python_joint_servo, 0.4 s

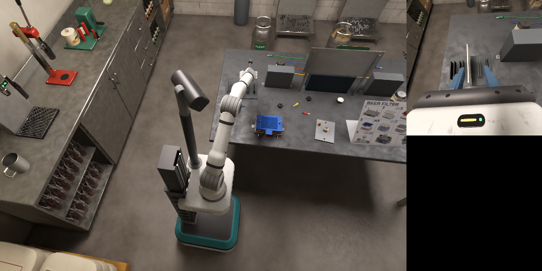R joints -78 40 75 28 25 141, 185 778 233, -5 70 -71, 100 8 1, 44. Torso joints 507. Base. Camera 181 -501 1493, -14 51 -85, 98 17 -6
arm.servo_j([-1.355, 0.692, 1.306, 0.496, 0.435, 2.466])
arm.gripper.move(0.044)
torso.move(0.507)
base.move(0.000, 0.000, 0.000)

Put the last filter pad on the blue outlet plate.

arm.servo_j([-1.384, 0.785, 1.227, 0.488, 0.408, 2.495])
arm.gripper.move(0.031)
